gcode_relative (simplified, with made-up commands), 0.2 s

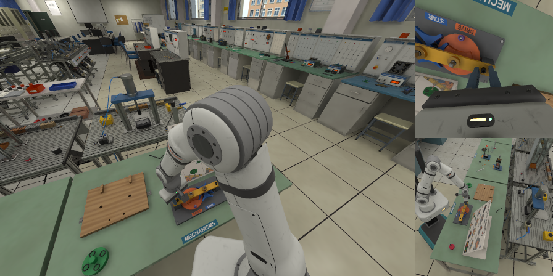R 288 340 78, 0 0 -100, -83 56 0, 21. Base. Camera 8 161 715, 75 10 -65, 13 -99 0

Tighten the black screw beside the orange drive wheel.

G91 G1 X-0.1 Y0.0 Z0.0 A0.0 B-0.5 C22.9 S20.9
